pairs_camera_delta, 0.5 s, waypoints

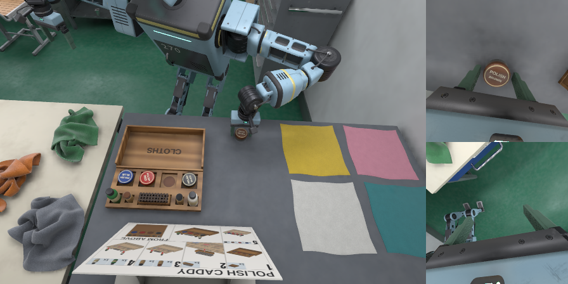R -657 -434 923, -4 54 84, -92 -35 18, 110. L 122 -38 921, -4 55 83, -100 -4 -2, 68. Base. Camera 770, 4 -54 -84

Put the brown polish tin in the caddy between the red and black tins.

L: position x=+0 y=+1 z=+1 rotation rx=-0.1 ry=+0.2 rz=+0.4 grip=-8
